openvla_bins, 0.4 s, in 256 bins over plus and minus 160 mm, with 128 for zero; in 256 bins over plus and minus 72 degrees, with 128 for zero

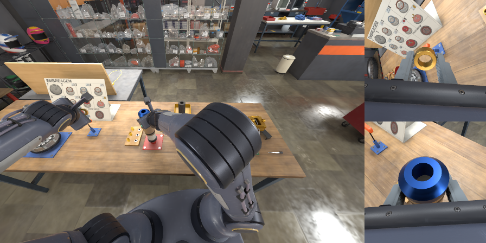R -200 -22 643, -58 -9 81, 72 -52 46, 58. L -429 -37 521, -37 -12 92, 56 76 32, 36. Base. Head -12 49. Camera 1499, 0 -66 -75

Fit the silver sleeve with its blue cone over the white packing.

128 149 152 128 128 128 111 128 128 128 128 128 128 61 128 128 128 128 128
